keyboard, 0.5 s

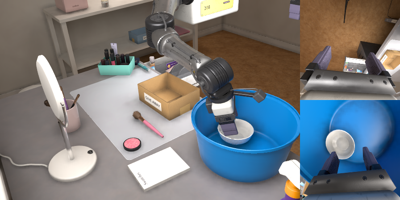R 190 530 712, 30 95 7, -22 14 -96, 65. L 521 333 1065, 0 100 0, -85 0 -53, 94. Camera 1368, -5 52 85, 100 9 0

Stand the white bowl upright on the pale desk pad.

R> f21 i6 e18
